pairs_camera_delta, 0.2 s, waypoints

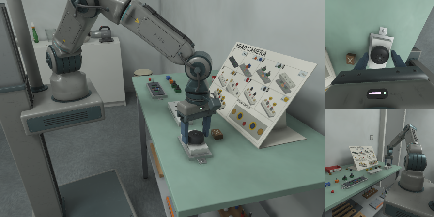R 103 86 724, 2 90 43, -88 22 -42, 67. Base. Camera 444, -2 -90 -43

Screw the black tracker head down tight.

position x=+0 y=+0 z=+1 rotation rx=+0.1 ry=+3.1 rz=+1.5 | base forward=+0 left=+0 turn_left=+0.0
